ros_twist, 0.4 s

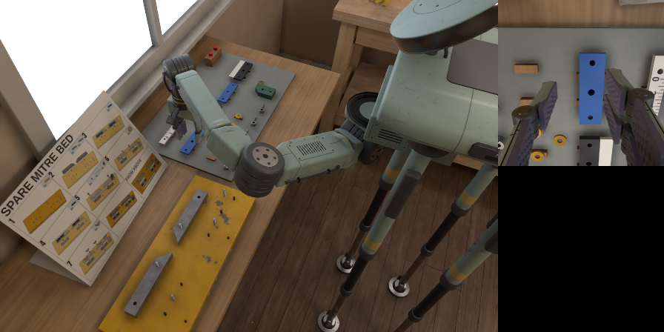R 717 98 88, 0 0 -100, 100 -2 0, 46. Base. Camera 221 795 1007, 24 -57 -79, -92 -40 1

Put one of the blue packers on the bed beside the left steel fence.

twist: {linear: {x: 0.028, y: -0.053, z: -0.064}, angular: {x: 0.00, y: 0.00, z: 0.00}}
gripper: {position: 0.046}
cmd_vel: {linear: {x: 0.000, y: 0.000}, angular: {z: 0.000}}
